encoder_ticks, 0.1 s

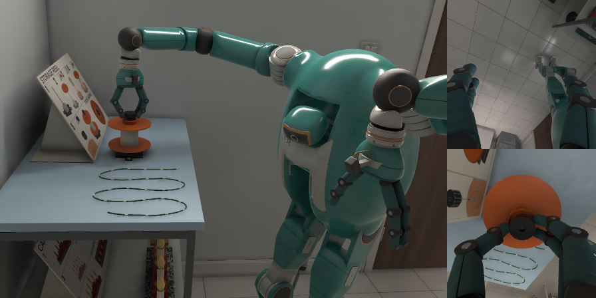R joints 69 85 -56 86 96 -92 -166, 460 -466 143, 0 0 -100, -100 -6 0, 33, tips 0 -26 145, 12 25 147, -12 24 146. L joints 62 104 -44 127 -72 89 -47, 315 364 186, 0 0 -100, 0 -100 0, 126, tips 0 75 145, 12 -74 147, -12 -74 147. Torso joints 487. Base. Camera 897 756 554, -52 -77 -37, -85 52 9
2829,3018,1407,3023,3137,1007,160,33,0,-26,145,12,25,147,-12,24,146,2755,3226,1542,3489,1226,3057,1512,126,0,75,145,12,-74,147,-12,-74,147,487,0,0,2048

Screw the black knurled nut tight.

2828,3018,1408,3024,3137,1006,149,15,0,-9,139,12,11,142,-12,12,143,2755,3226,1542,3489,1226,3057,1512,126,0,75,145,12,-74,147,-12,-74,147,487,0,0,2048
